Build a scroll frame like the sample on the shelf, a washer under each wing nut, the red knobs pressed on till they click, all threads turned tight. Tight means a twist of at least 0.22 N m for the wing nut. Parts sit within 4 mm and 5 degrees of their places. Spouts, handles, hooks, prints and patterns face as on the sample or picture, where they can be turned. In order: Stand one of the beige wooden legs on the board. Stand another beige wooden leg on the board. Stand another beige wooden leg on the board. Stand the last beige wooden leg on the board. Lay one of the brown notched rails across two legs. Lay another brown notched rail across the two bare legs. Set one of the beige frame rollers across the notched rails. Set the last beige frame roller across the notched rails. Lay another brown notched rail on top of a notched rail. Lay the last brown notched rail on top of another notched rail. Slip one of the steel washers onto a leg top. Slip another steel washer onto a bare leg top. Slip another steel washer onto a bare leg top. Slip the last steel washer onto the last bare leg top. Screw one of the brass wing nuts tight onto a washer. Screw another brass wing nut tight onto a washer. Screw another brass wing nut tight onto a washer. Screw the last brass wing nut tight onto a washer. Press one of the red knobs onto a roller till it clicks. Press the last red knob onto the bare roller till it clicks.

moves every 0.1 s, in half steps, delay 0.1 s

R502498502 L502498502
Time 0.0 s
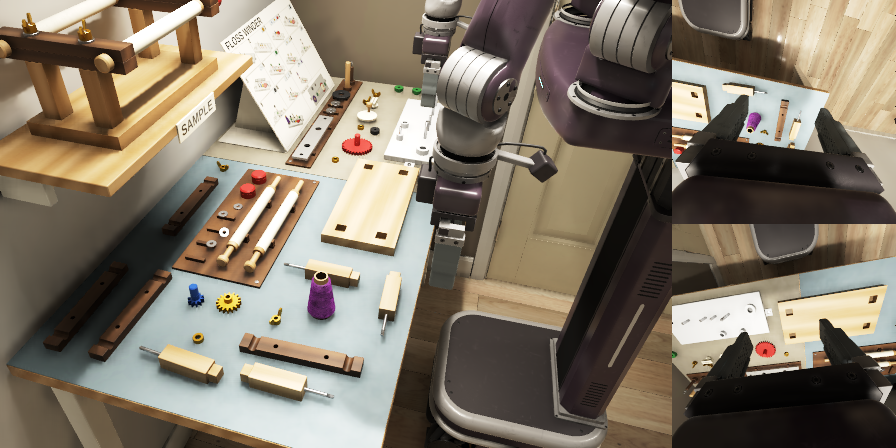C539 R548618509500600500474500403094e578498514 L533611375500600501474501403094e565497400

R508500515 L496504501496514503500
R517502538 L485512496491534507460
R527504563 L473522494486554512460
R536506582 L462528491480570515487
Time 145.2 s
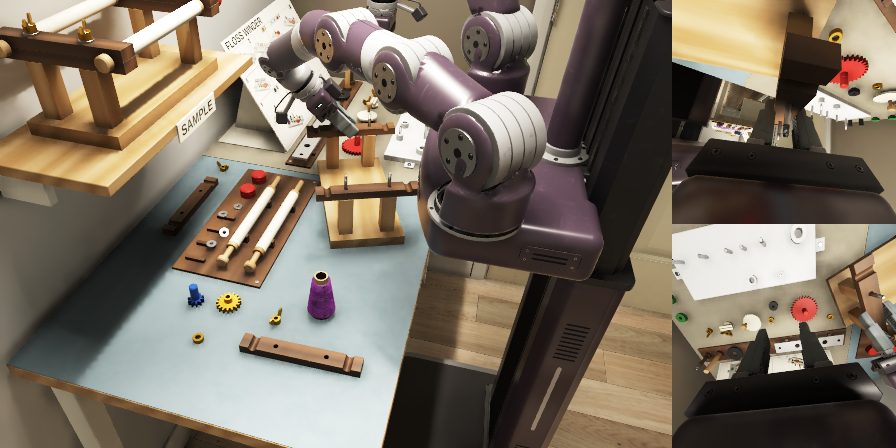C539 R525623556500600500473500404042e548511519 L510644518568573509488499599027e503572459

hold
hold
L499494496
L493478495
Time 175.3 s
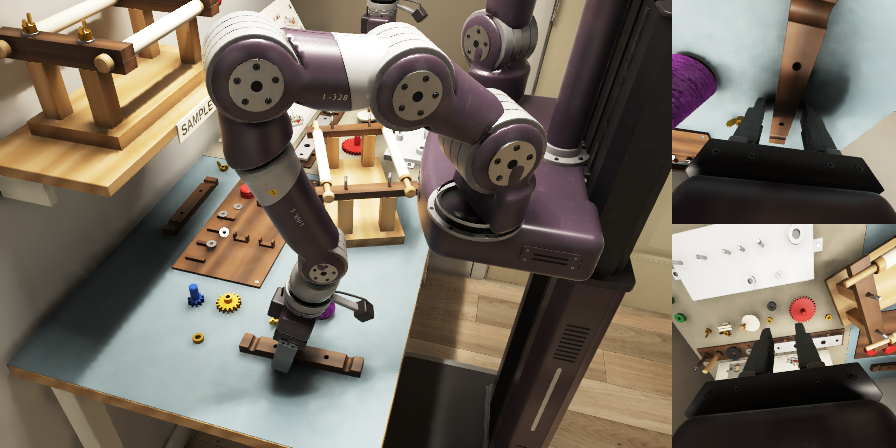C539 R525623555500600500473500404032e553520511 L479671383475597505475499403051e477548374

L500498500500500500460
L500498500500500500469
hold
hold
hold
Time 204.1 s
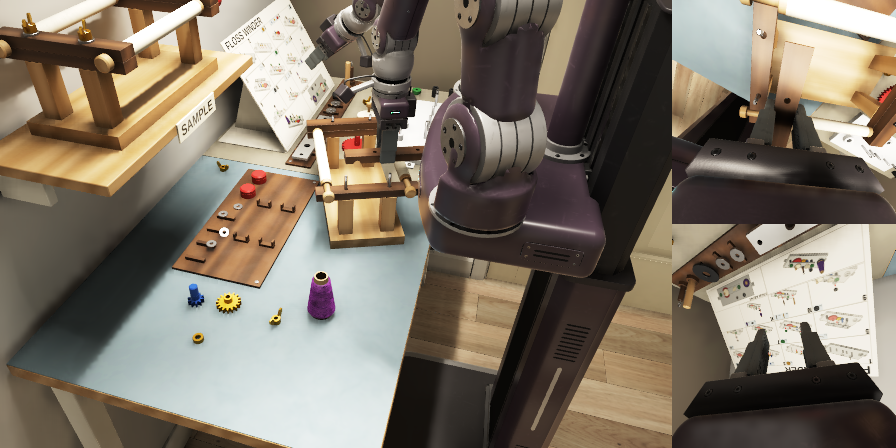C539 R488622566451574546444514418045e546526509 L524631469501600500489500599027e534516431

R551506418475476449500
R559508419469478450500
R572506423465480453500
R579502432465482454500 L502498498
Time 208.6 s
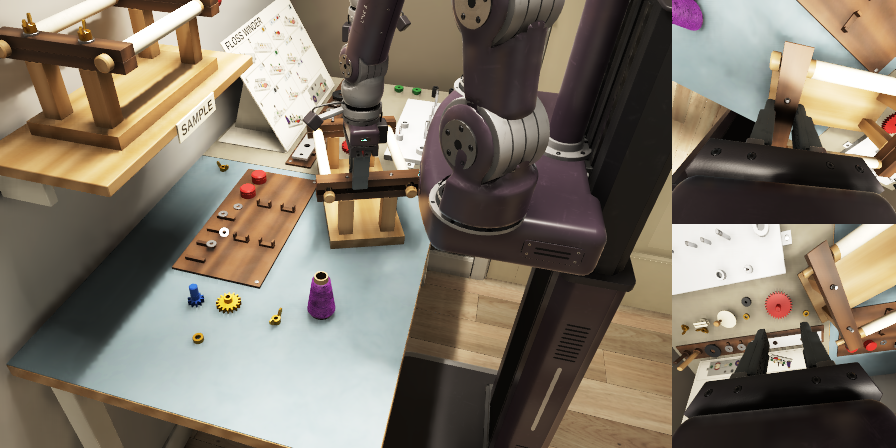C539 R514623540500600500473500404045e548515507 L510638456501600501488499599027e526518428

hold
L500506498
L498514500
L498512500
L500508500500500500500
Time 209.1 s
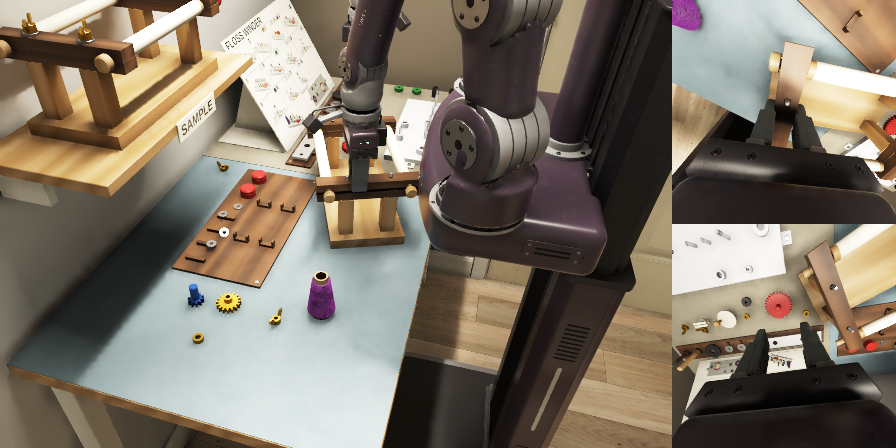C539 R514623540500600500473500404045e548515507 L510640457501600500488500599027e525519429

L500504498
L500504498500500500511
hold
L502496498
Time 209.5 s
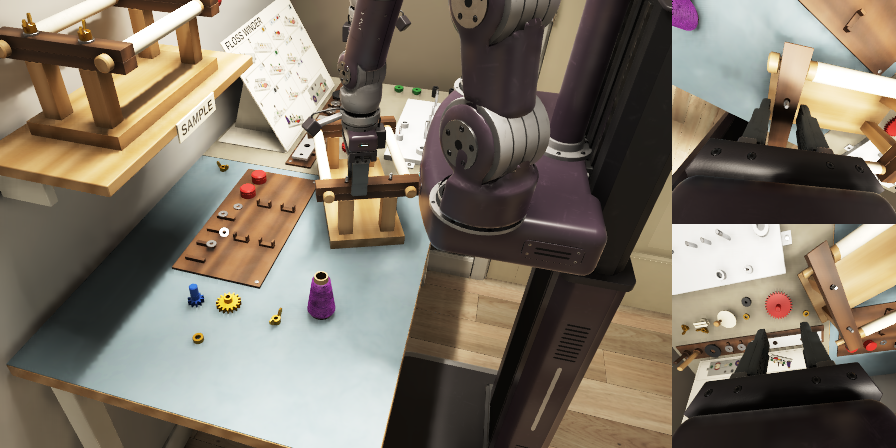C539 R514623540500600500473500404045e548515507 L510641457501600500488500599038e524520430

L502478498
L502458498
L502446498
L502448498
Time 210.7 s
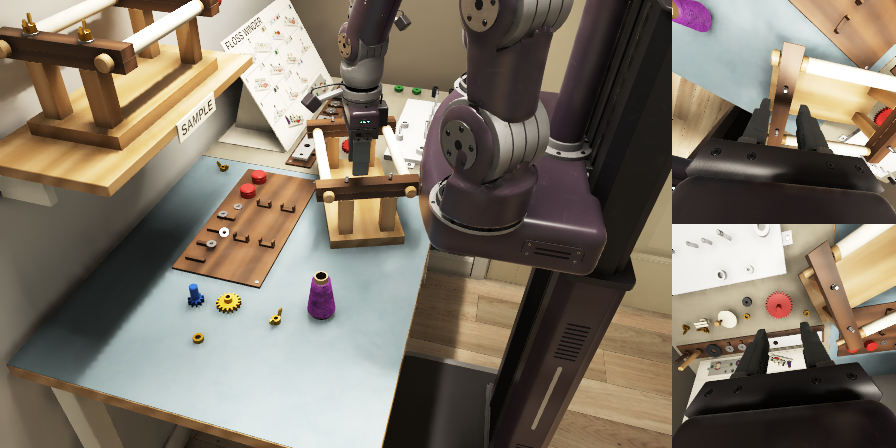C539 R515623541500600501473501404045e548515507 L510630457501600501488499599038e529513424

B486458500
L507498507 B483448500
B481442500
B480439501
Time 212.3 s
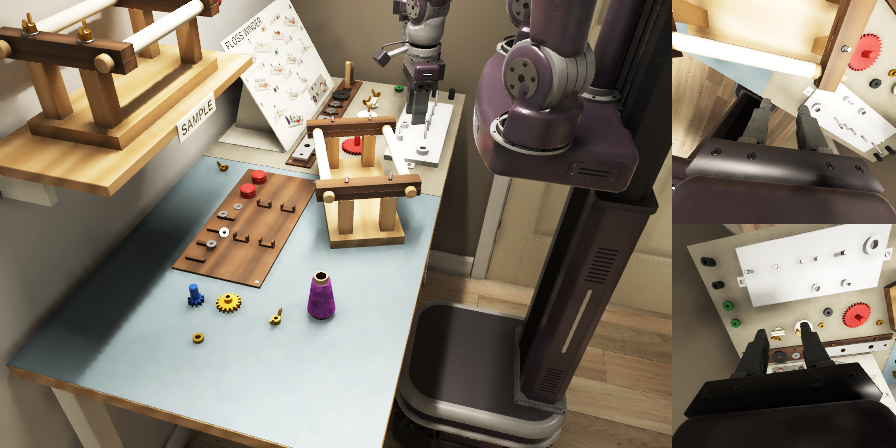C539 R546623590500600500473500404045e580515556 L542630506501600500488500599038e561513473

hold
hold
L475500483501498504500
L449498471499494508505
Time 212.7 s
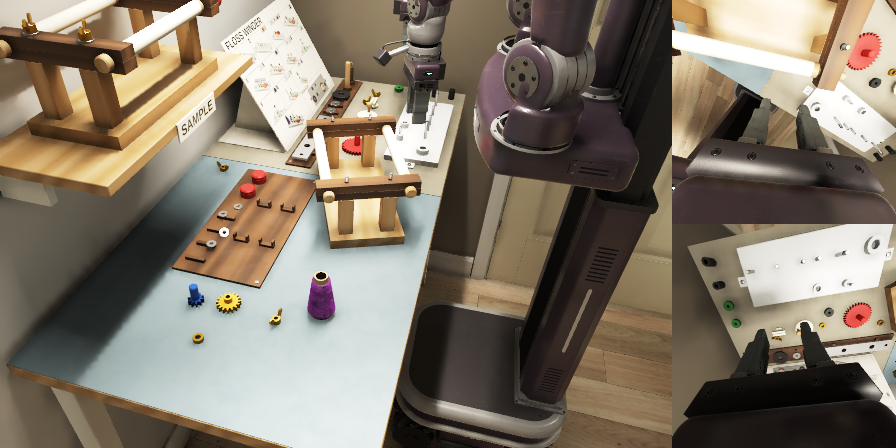C539 R546623590500600500473500404045e580516556 L542630506501600500488500599038e561513473

L426494460500492512500
L411490454500492516500
L400490450501490518500
L400492448499490518500
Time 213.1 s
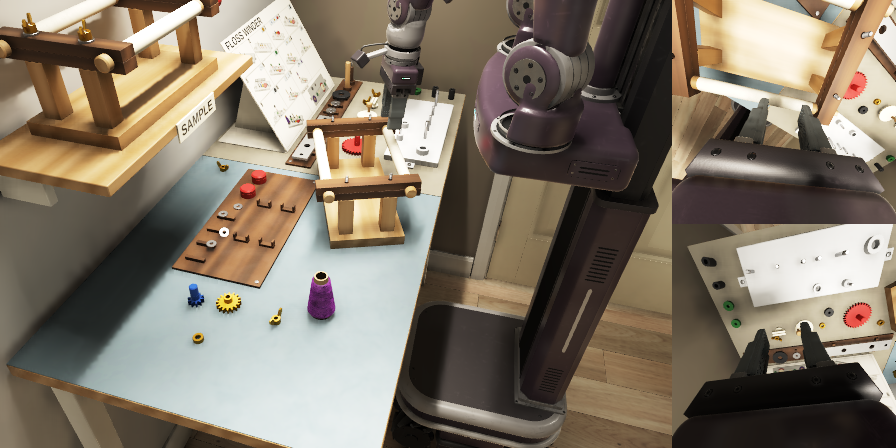C539 R546623590500600500473500404045e580515556 L525629498492600500482498598043e556513469

L401496445497492519500
L403502443496492517500
L406508439496490515500
L408514434494490513500
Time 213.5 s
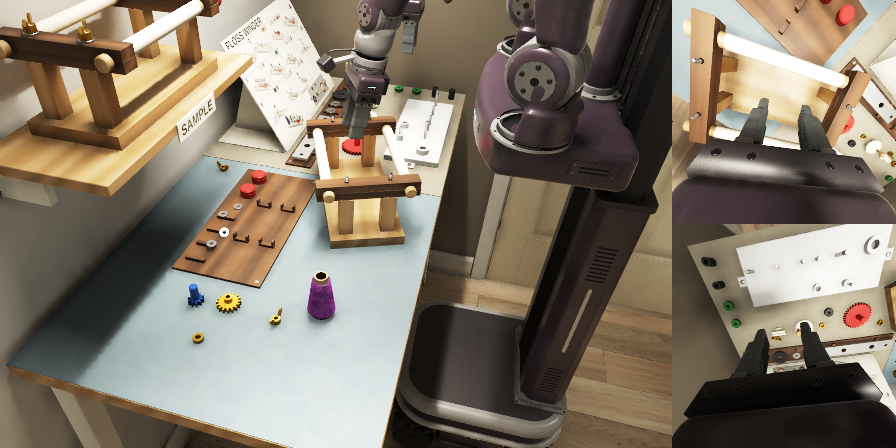C539 R546623590500600500473500404045e580515556 L505629487482598498476497597043e549514465

L412520432493492511500
L416524431493494511500
L417528431493494511500
L421532430493494509500
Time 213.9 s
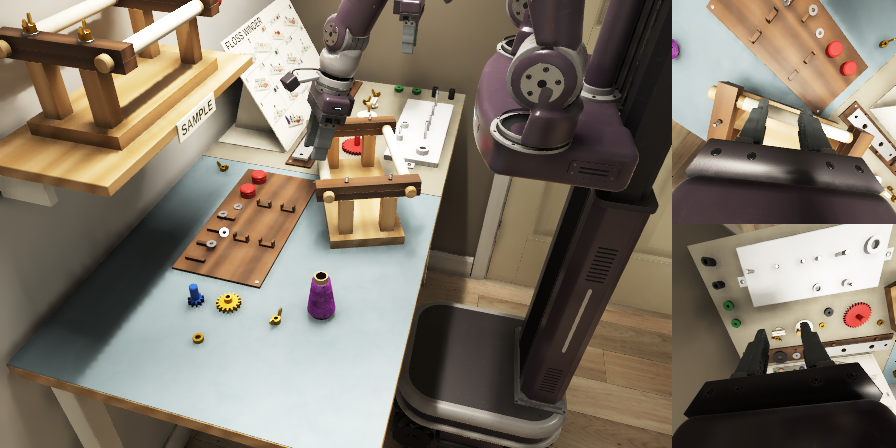C539 R546623590500600500473500404045e580515556 L486634474475597494471499596043e539520461

L423538430495494509500
L426542432495496509500
L426544432495498509500
L424548434495498509500
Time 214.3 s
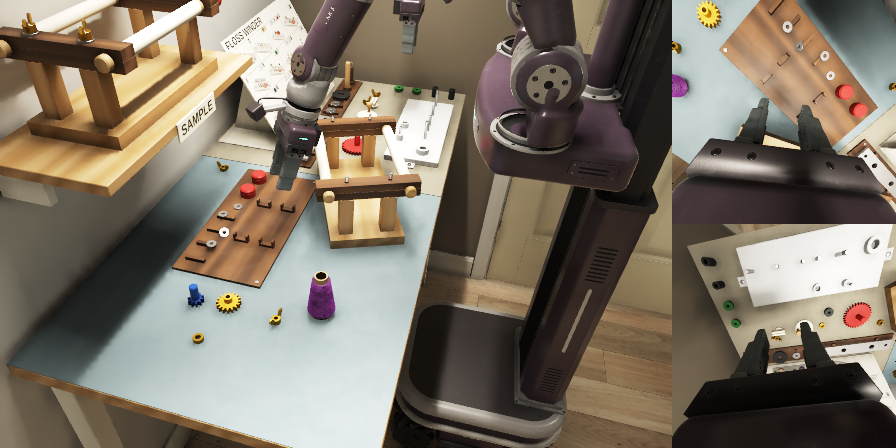C539 R546623590500600500473500404045e580515556 L470642460471595490468501595043e527529456

L423550440495500511500
L420550447496504513500
L415546459496506515500
L413540474496506515500
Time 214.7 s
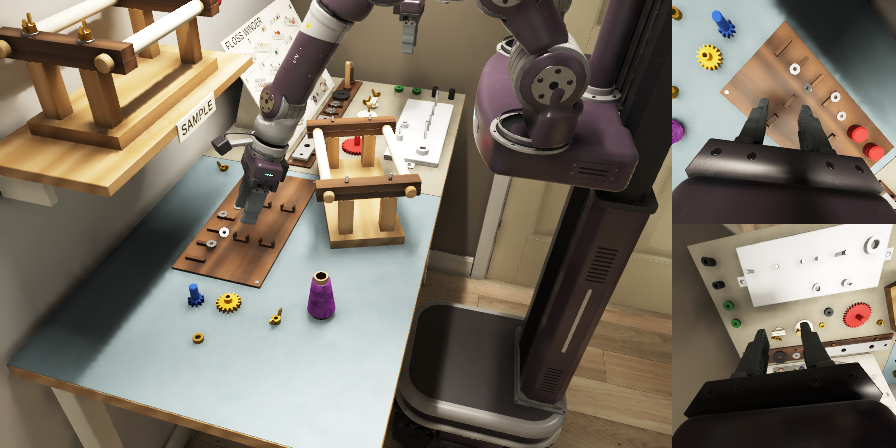C539 R546623590500600500473500404045e580515556 L453654448465593487469501595043e517542450

L424528489498506514500
L439516497498506514500
L464506501499504510500
hold
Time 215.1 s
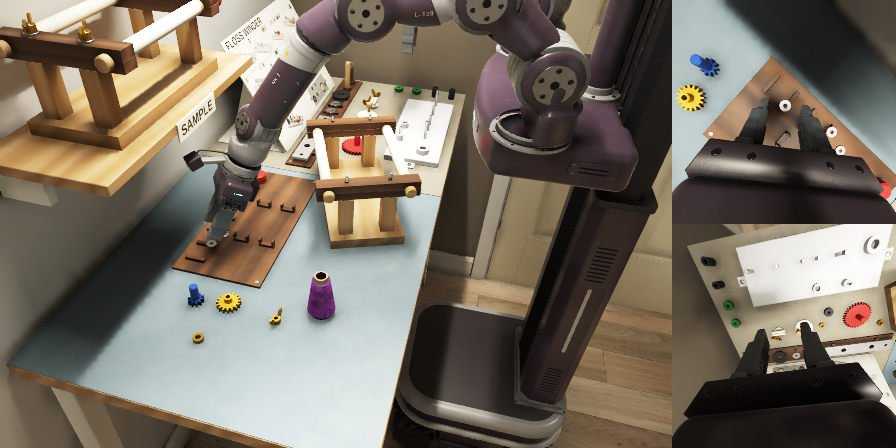C539 R546623590500600500473500404045e580515556 L439659446456589488473500596043e510554448

hold
hold
hold
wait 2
L500498502
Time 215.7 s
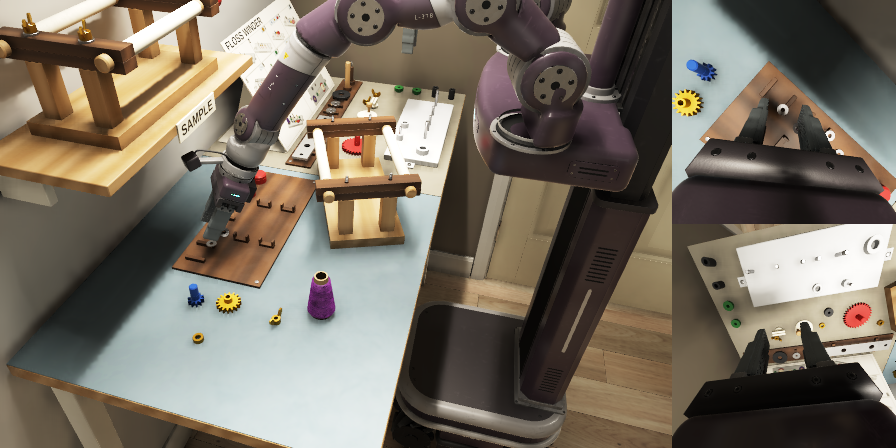C539 R546623590500600500473500404045e580515556 L438659447455589488473499596043e510555448

hold
L502500500
hold
hold
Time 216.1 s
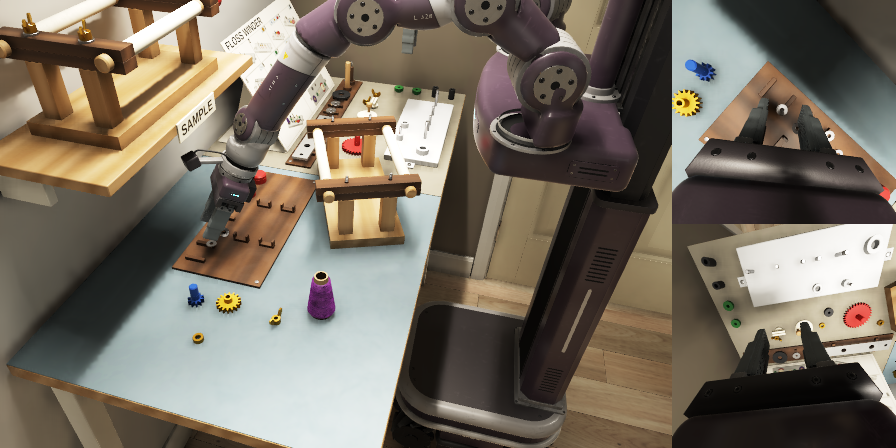C539 R546623590500600500473500404045e580515556 L438660447455589488473499596043e510556448

L496522499
L492546497
L490550497
L490540497
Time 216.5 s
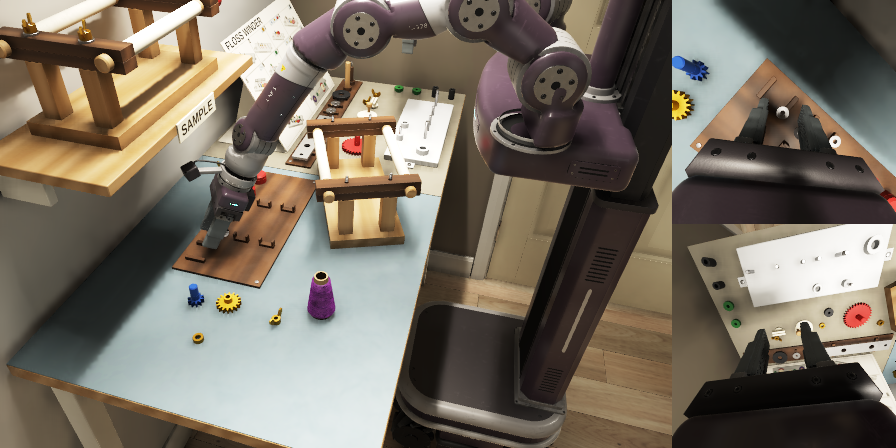C539 R546623590500600500473500404045e580515556 L437666447455589488473500596043e508560448

L496522499
hold
hold
hold
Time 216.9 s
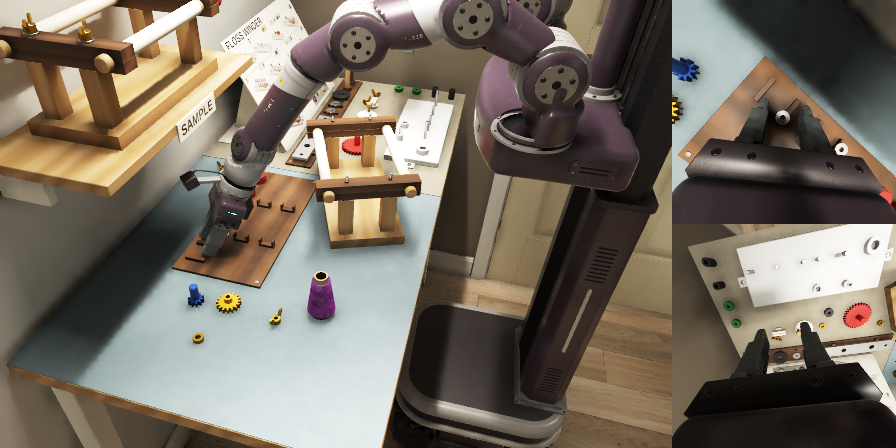C539 R547623590500600500473500404045e580515556 L436669446455588488473500596043e507565448

hold
hold
L500504498500502502460
L500504498500502502460
L500504500502500500460
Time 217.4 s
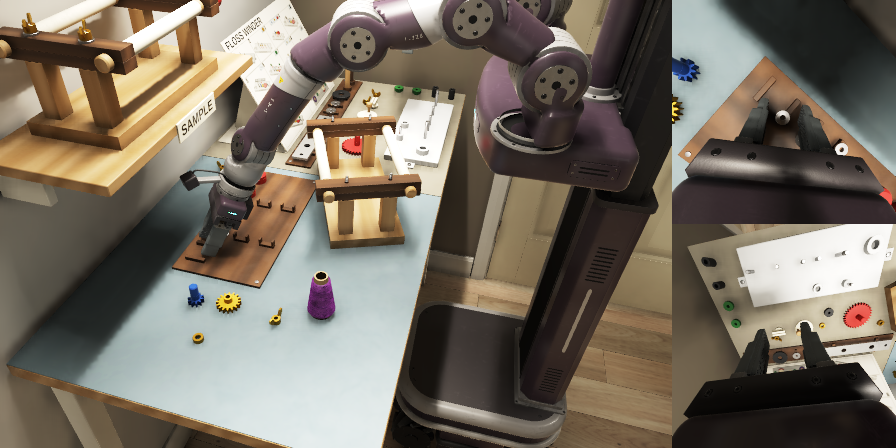C539 R546623590500600500473500404045e580515556 L436669446455588487473500596039e507566448

hold
hold
hold
hold
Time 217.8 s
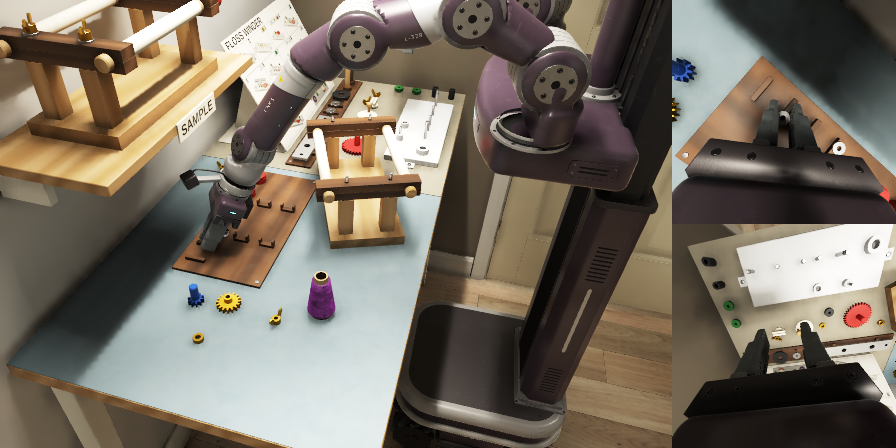C539 R546623590500600500473500404045e580515556 L436669447455588489474499597019e507565448

hold
L505480495
L514460496500498498500
L546454496501494492500
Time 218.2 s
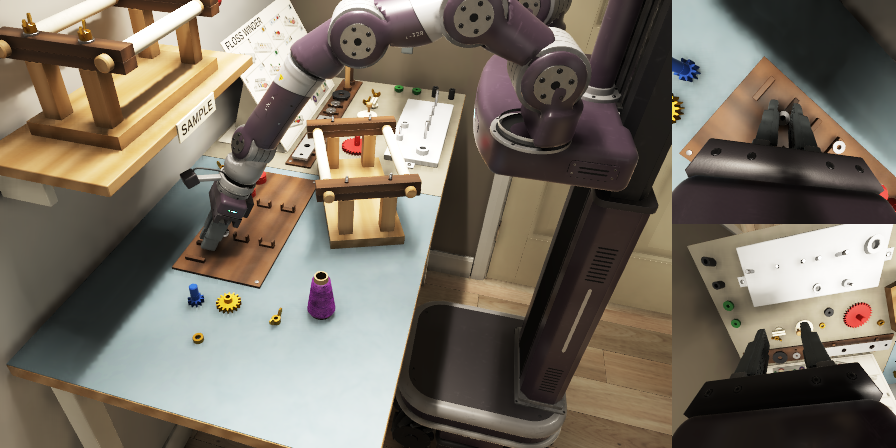C539 R546624590500600500473500404045e580516556 L436667447455588488474499596018e507564448

L581466491502486486500
L598464490502478486500
L598456494500474488500
L593444499501472490500
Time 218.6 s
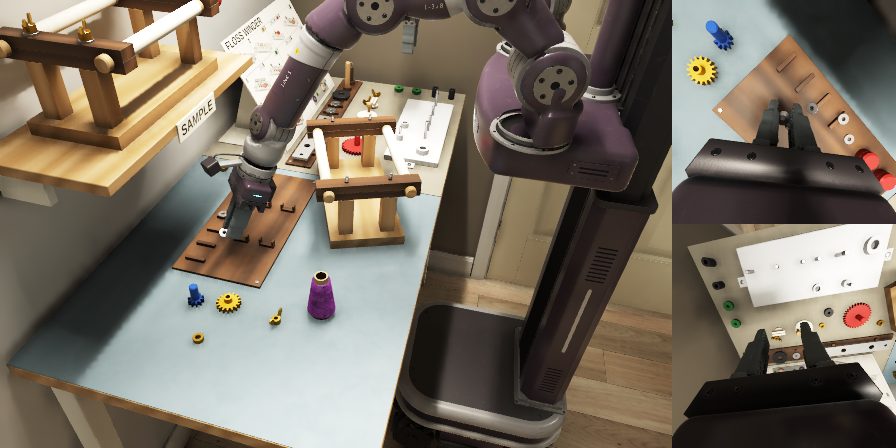C539 R546623590500600500473500404045e580515556 L451659445463592485463500593018e513552448

L587436502501470492500
L581434505499472496500
Re500498500 L578432507500472500500e570440510
L576430511500474502500
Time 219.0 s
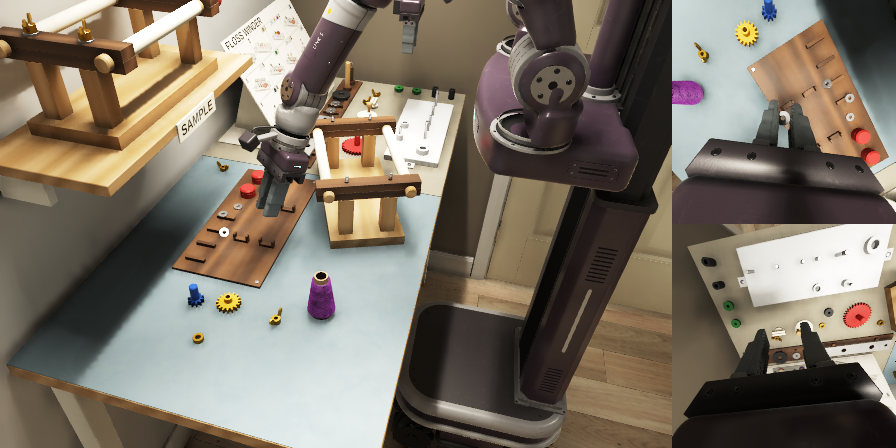C539 R546623590500600500473500404045e580515556 L468646446469593478446502584018e525537450

L579430515499476504500
L577434519499480506500
L578438523501482508500
Re500502500 L581444527501484508500e572448506
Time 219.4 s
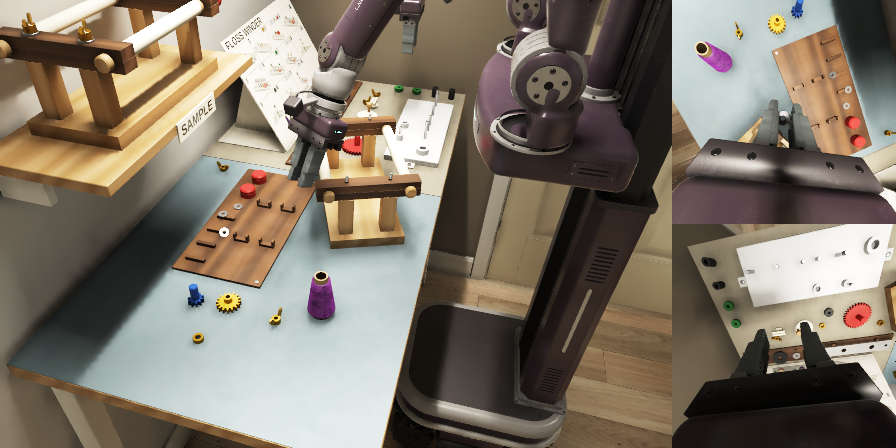C539 R546623590500600500473500404045e580515556 L484632449468591473433498574018e542526452

Re500504500 L583454531501484508500e560450510
L581476533499486506500
L575502532494488503500
L553528519492488497500
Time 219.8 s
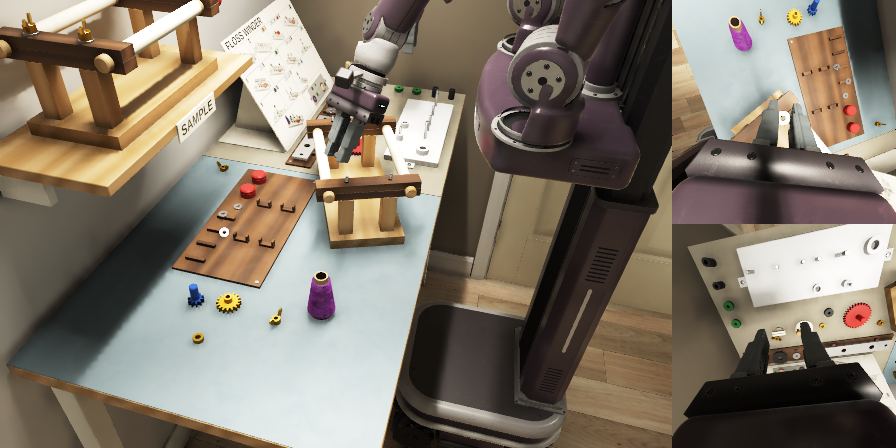C539 R546623590500600500473500404045e580516556 L503624457466588468425495566018e558517454

L529540504493490493500
L512530496495494493500
L504510497
hold
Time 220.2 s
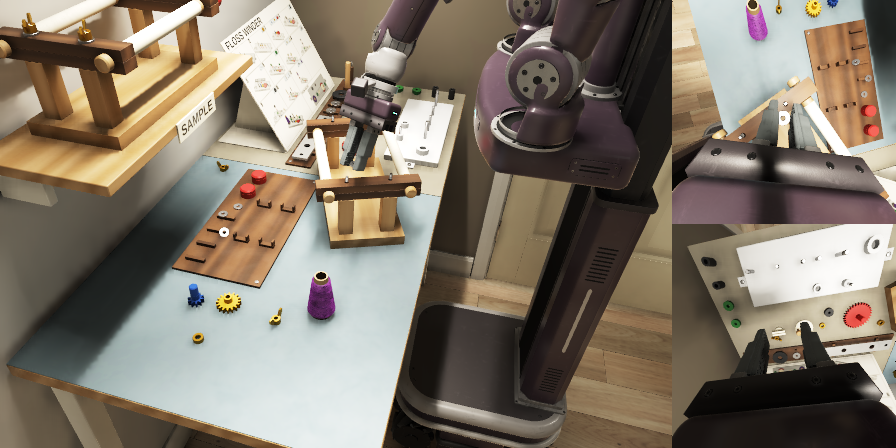C539 R546623590500600500473500404045e580516556 L506630457471588463422501563018e555521458

hold
hold
L499500496
L495502493
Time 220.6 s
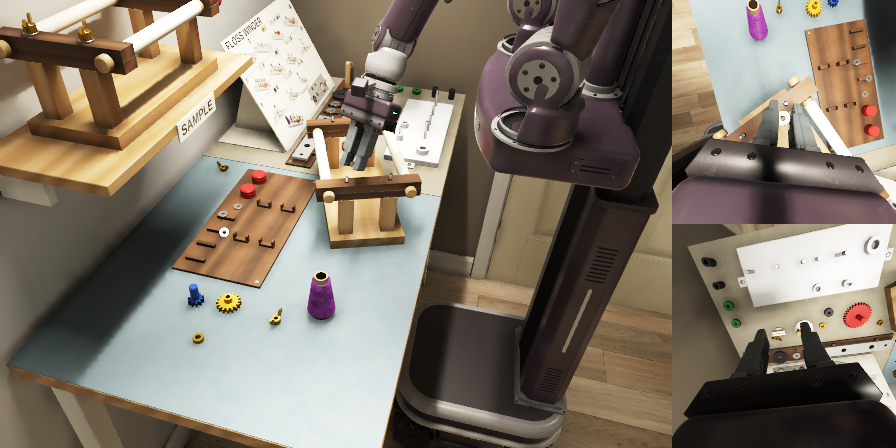C539 R546623590500600500473500404045e580516556 L506630457471588463422500563018e554521458

Re500502500 L493502491e488498502
L495502491e488498504
Re500502500 L495500493e488496502
Re500504500 L495500493e488496502
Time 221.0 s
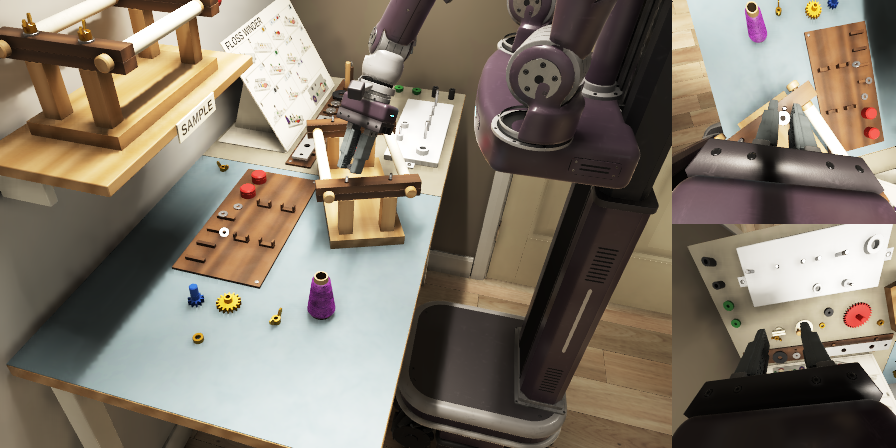C539 R546623590500600500473500404045e580516556 L505631456471588463422501563018e553520458

Re502504500 L495500493e490496501
Re502504498 L495502491500498502500e490500499
L495502491
L495502493
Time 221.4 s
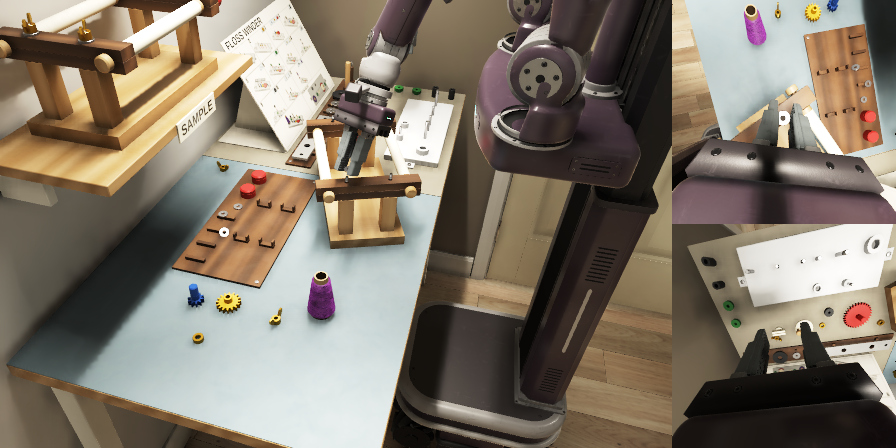C539 R546623590500600500473500404045e580516556 L503631454471588463422500562018e550520459

L497502494
L500504498
L502504500
L502504500
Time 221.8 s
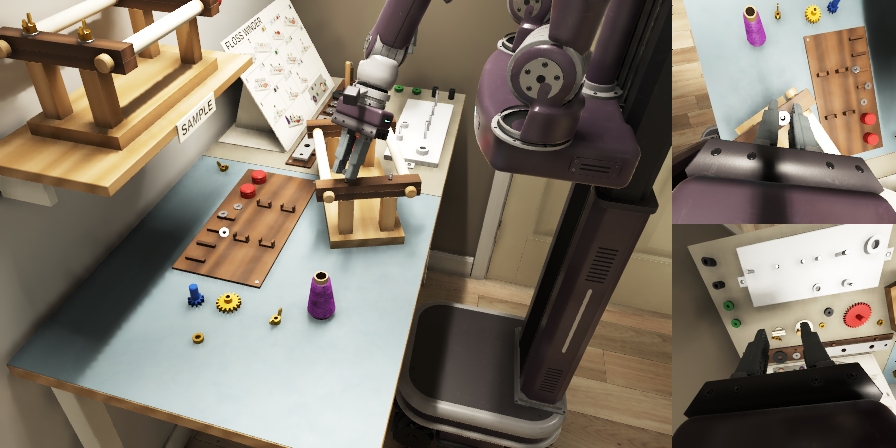C539 R546623590500600500473500404045e580516556 L503632454471588463421500562018e549521458

L502506498
L502508498
L502508500
L502508500502500500500
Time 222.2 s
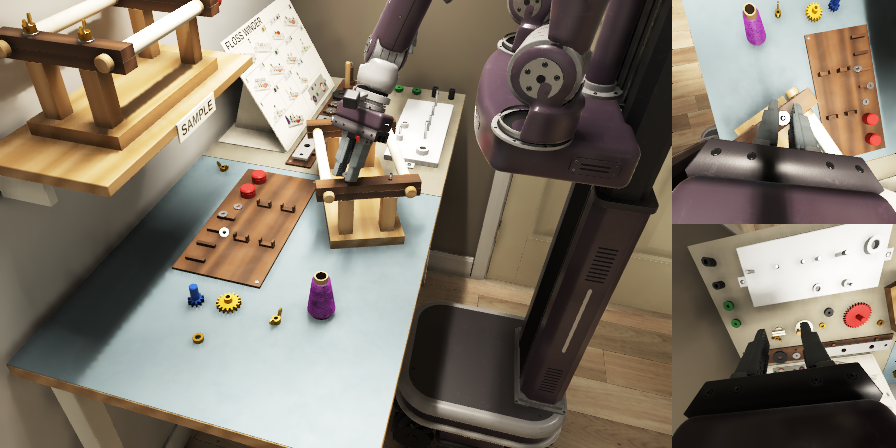C539 R546623590500600500473500404045e580516556 L503634454470588463422500562018e549522459

L502508500
L502508498
hold
hold
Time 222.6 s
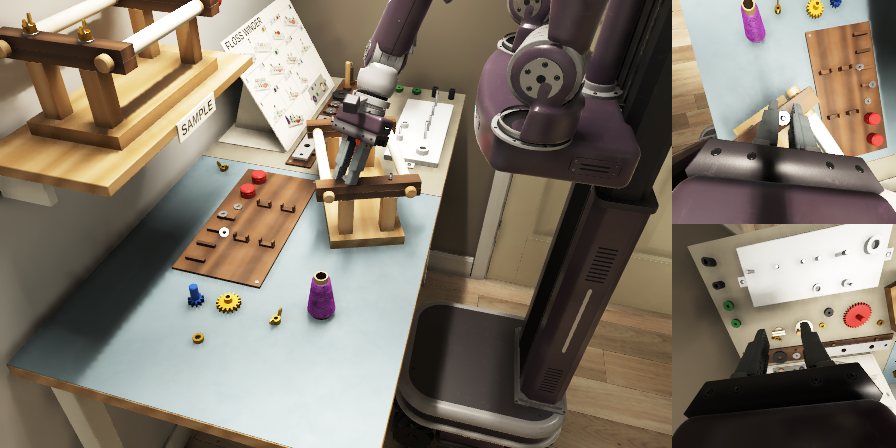C539 R546623590500600500473500404045e580516556 L503636454471588464422500562018e548523459

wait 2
L502500498500500500511
L502498500
L504486501
L505472503
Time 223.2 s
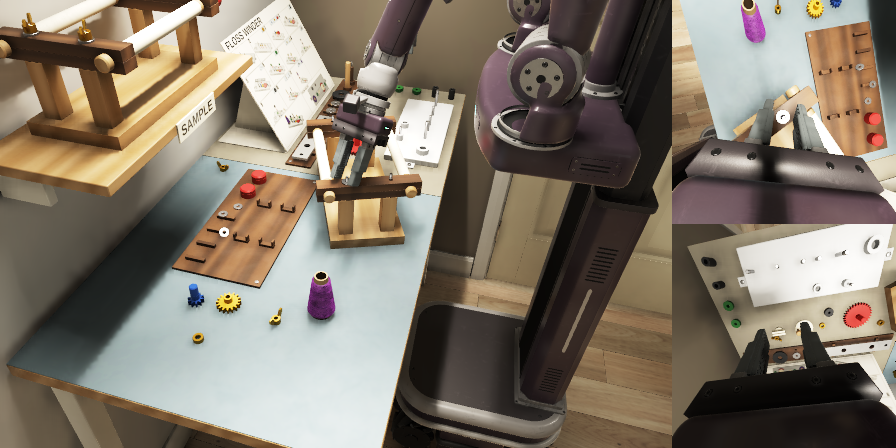C539 R546623590500600500473500404045e580516556 L503635454471588463422500562029e548523459

L507464505
L507466505
L505478503
L502492500
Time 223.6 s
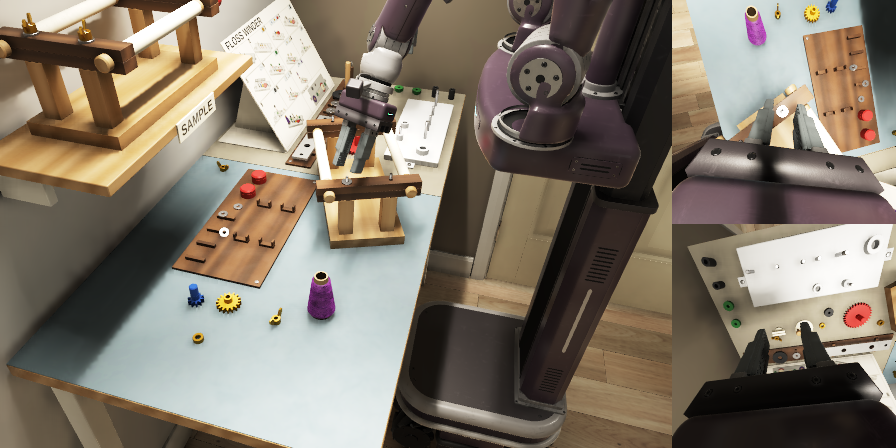C539 R546623590500600500473500404045e580516556 L504629455470588464422499562029e551518458

hold
hold
hold
hold
L495494505509480507500
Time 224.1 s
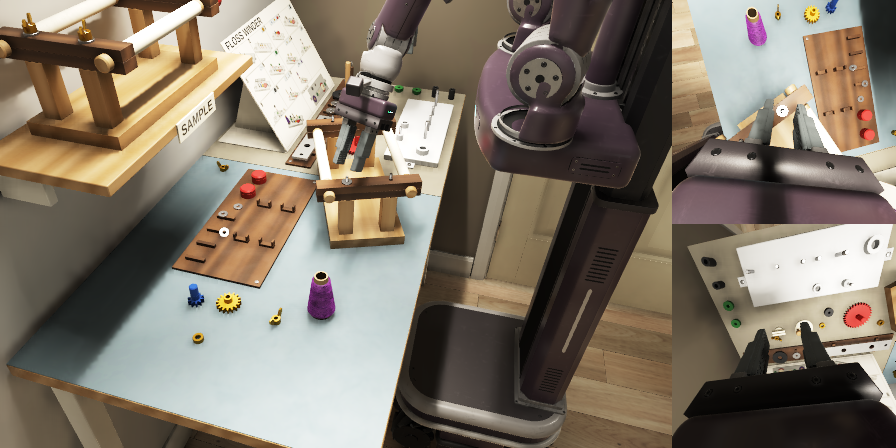C539 R546623590500600500473500404045e580516556 L504628455471588464422500562029e552518458

L486490512518458516513
L484490516525438521500
L486492516527424522500
L488494512529418520500
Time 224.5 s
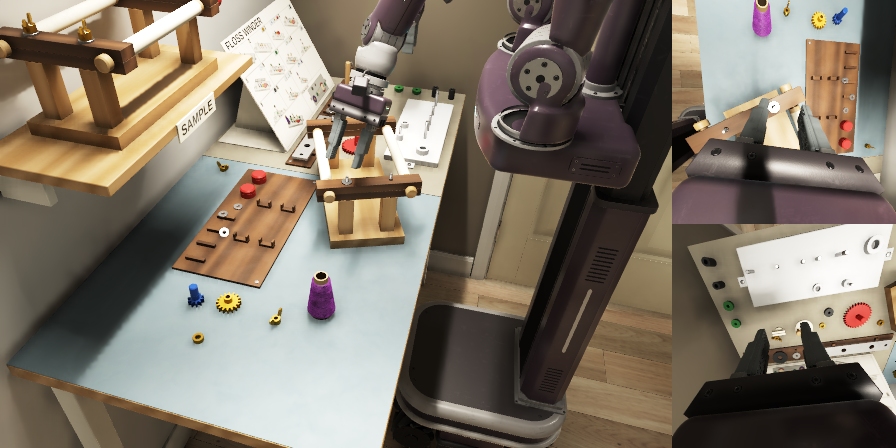C539 R546623590500600500473500404045e580516556 L502627458472590466409486539042e552518458

L487496506529416518500
L486498502529414518500
L485500496527414516500
L485502492526414514500
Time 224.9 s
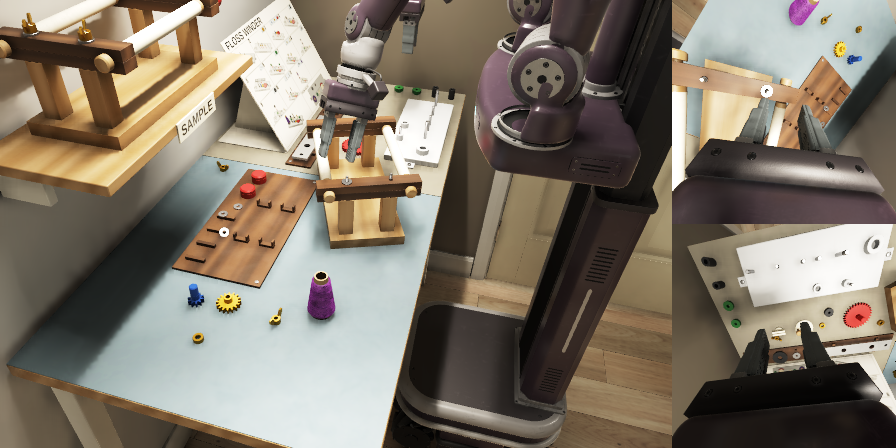C539 R546623590500600500473500404045e580516556 L498626460479593470407471475042e550519457

L482504490524414515500
L478506489522414513500
L476508487522414513500
L472510486522414511500
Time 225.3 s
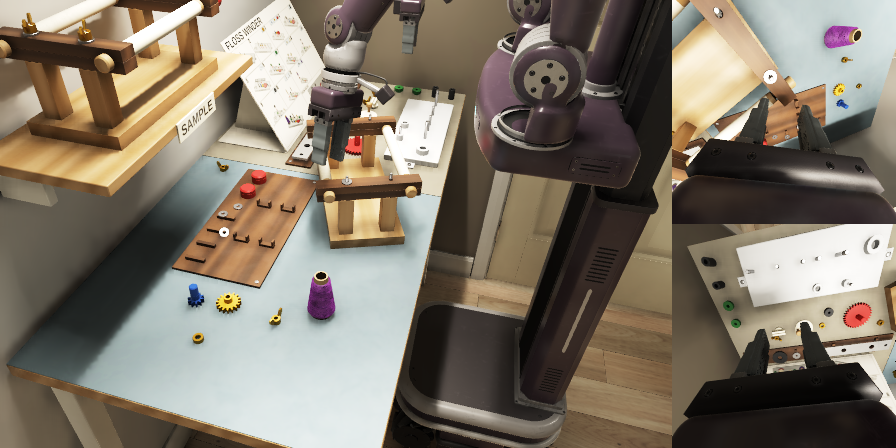C539 R546623590500600500473500404045e580516556 L494628458487596476445473421042e545521455

L470512486522414511500
Re497494505 L466516485521414509500e485512492
L464518487520414509500
L460524487519412507500
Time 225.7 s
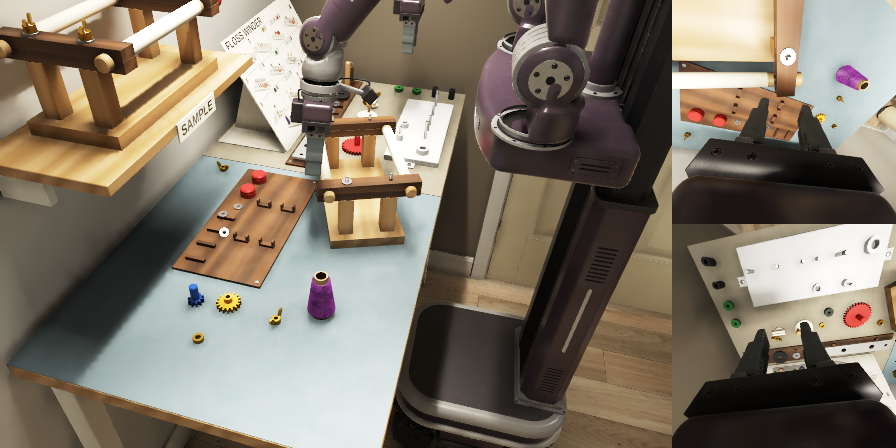C539 R546623590500600500473500404045e580516556 L488631456493599485505485401042e539524452

L456526488521412507500
L452530489521414507500
L448534491521412507500
L445536494521412505500
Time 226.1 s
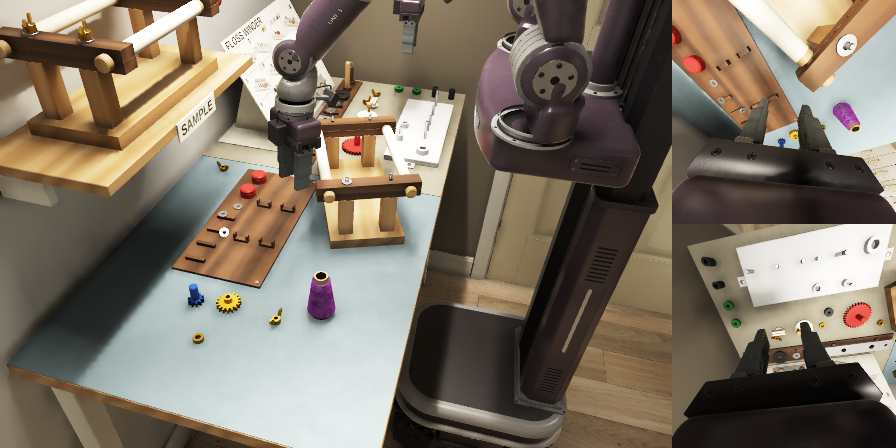C539 R546623590500600500473500404045e580516556 L478636453496600496564499423042e531531448

L443540496521414505500
L437544501523414505500
L434548503525414503500
L432550508527414502500
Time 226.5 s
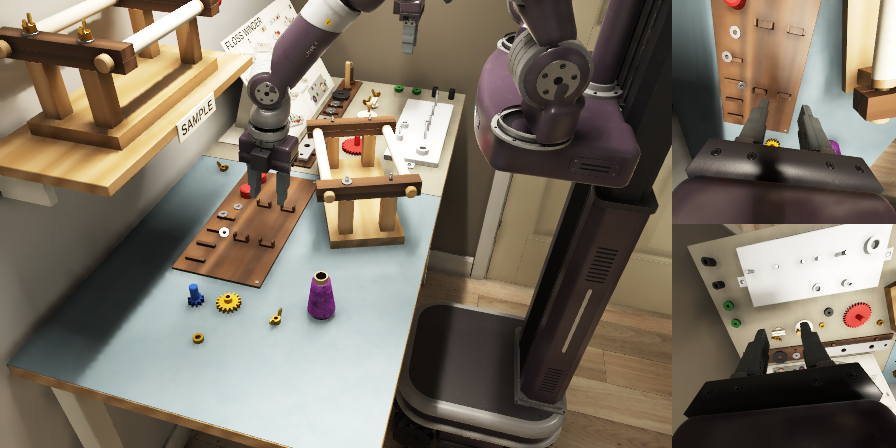C539 R546623590500600500473500404045e580516556 L466645453493599507597509478042e521541445

L431550512527416502500
L431546514527418502500
L435536513527424502500
L449524513525436503500
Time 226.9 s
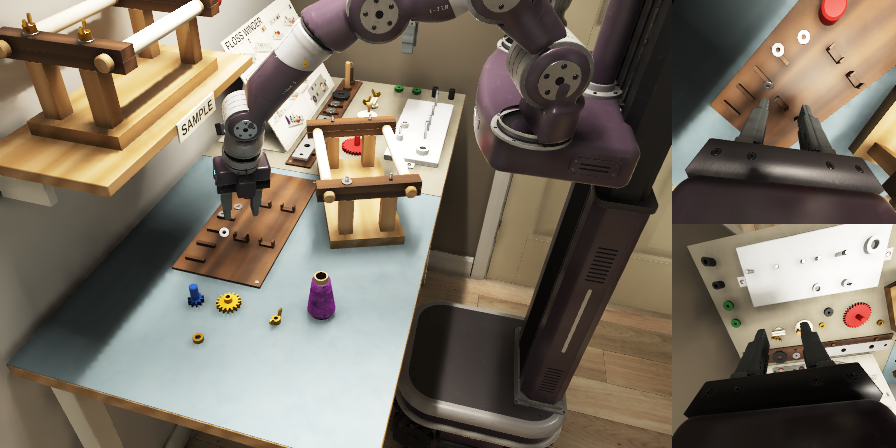C539 R546623590500600500473500404045e580516556 L451656455485597519592506540042e512554442

L465510511518452501500
L481500507510472503500
L494498503
hold
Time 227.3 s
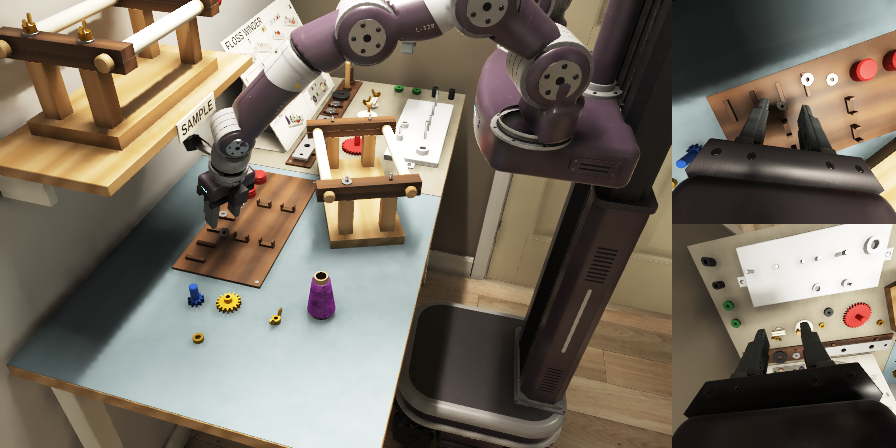C539 R546623590500600500473500404045e580516556 L443660457477594525571498571042e509560442

hold
L503498495506492499500
L503496492512484498492
L505496489518476499500
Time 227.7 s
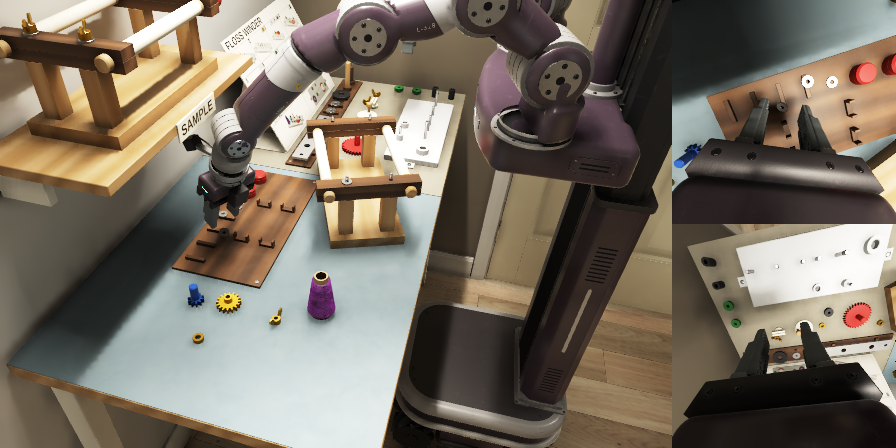C539 R546623590500600500473500404045e580516556 L443660457476594526569497572042e510560441

L507494489522472499500
L507494489522470499500
L505492489522470499500
L505494489522470499500
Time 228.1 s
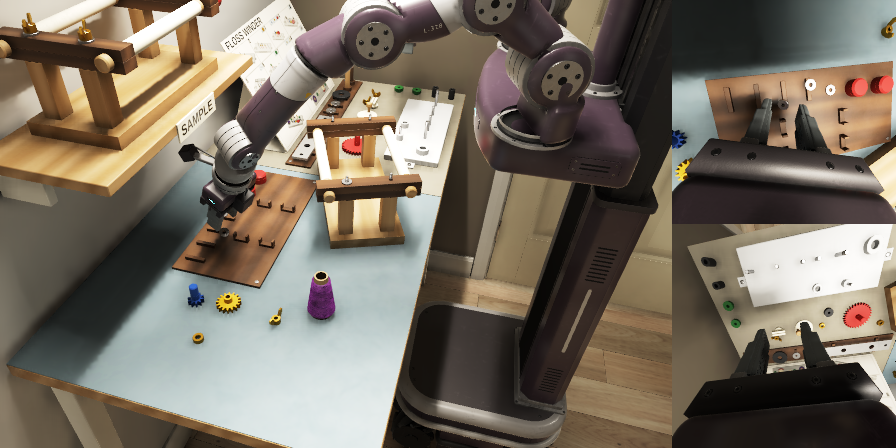C539 R546623590500600500473500404045e580516556 L443659455471590534554486583034e511560437

L503494490524470499500
L505496491524470499500
L503494492522470499500
L503494492522470499500
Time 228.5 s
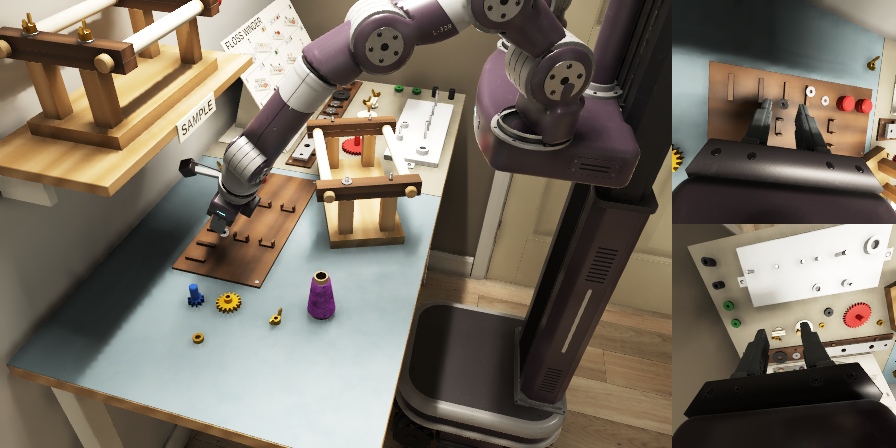C539 R546623590500600500473500404045e580516556 L443658453464583542534470589034e514561433

L503496492522470499500
L501498494522470499500
L500500498522472499500
L500500500518476499500
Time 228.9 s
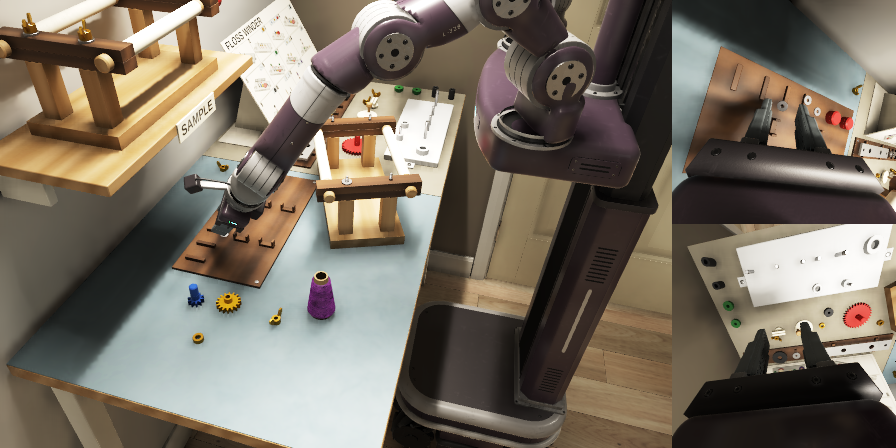C539 R546623590500600500473500404045e580516556 L443657451455577546514456589034e517562431

L498500500512482500500
L500500500506490499500
hold
hold
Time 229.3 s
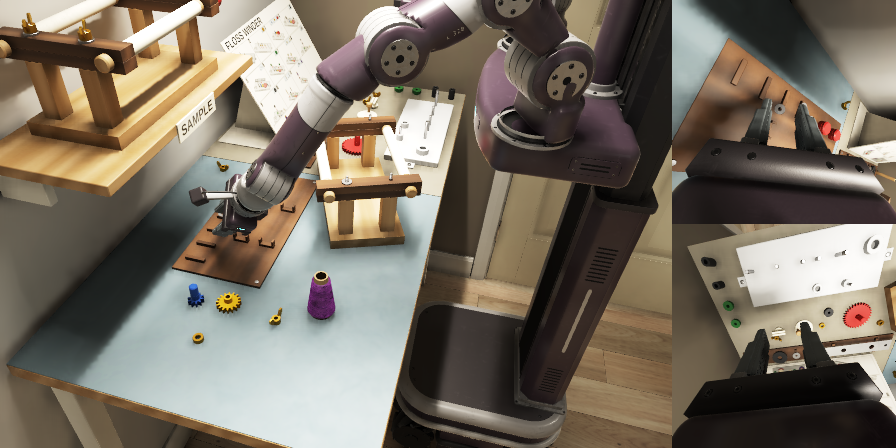C539 R546623590500600500473500404045e580516556 L443658451450573546502447585034e518563431

L500498512494506503500
L497498525487514508508
L495496535479520511500
L496496543473522512500
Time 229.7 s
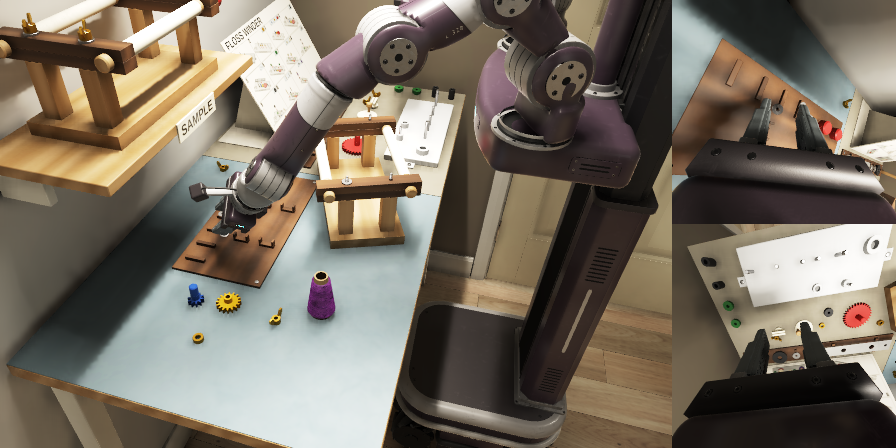C539 R546623590500600500473500404045e580516556 L442658453450574546507451587043e518563433

L494494545473524512500
L494494543474524514500
L494494541474526514500
L495498539471526512500
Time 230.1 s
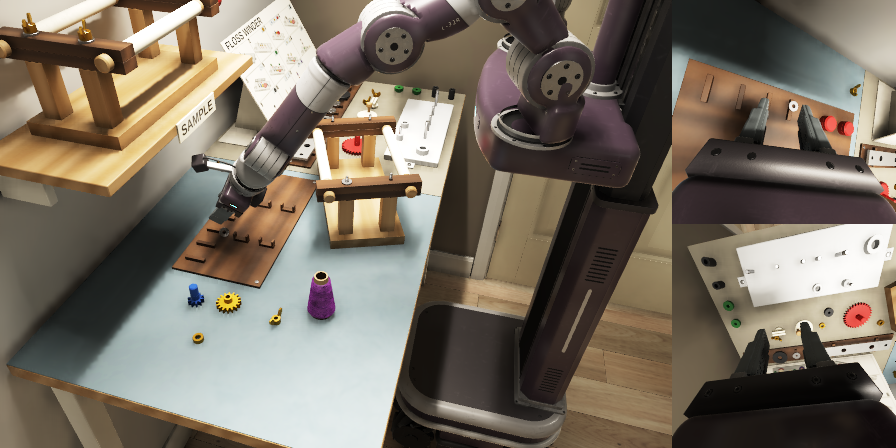C539 R546623590500600500473500404045e580516556 L441657463450577540526469592042e518562440

L493502535473524512500
L494506529475522512500
L495510521479520511500
L496510513483516508500
